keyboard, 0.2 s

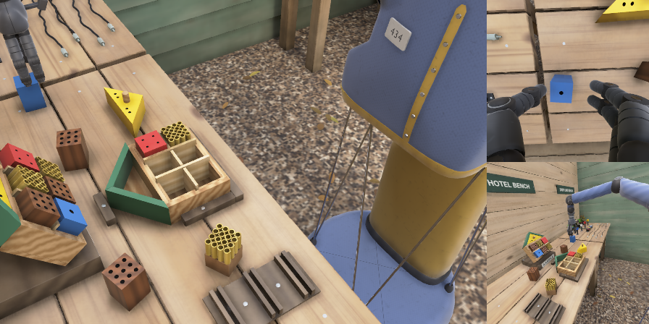R -507 677 969, 1 100 0, 44 -1 -90, 77, tips 0 -50 177, 15 49 178, -15 49 178. Camera 797, 0 72 69, 100 -1 0

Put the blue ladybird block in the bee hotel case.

> a16 f3 w8
